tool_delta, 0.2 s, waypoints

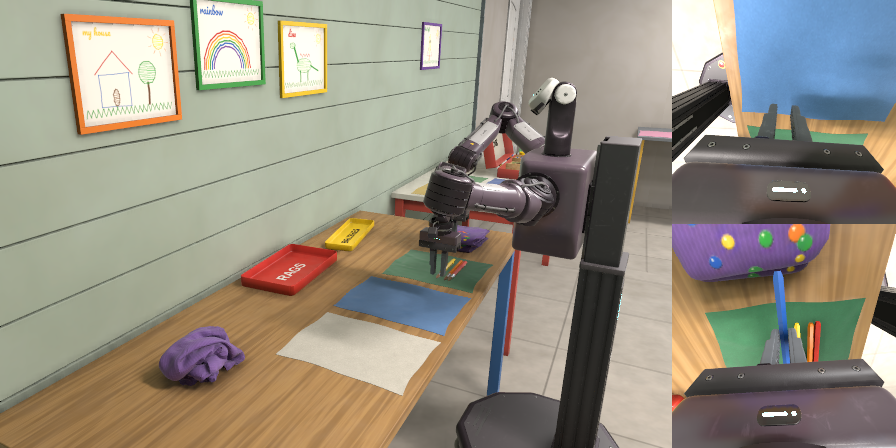R 399 626 1790, 0 100 0, 87 0 -50, 12. L 300 617 1472, 0 100 0, -86 0 50, 19. Base. Camera 1486, 0 31 95, 100 0 0

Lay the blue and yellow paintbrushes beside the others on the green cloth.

R464498508500500500497 L500500500 B500500500
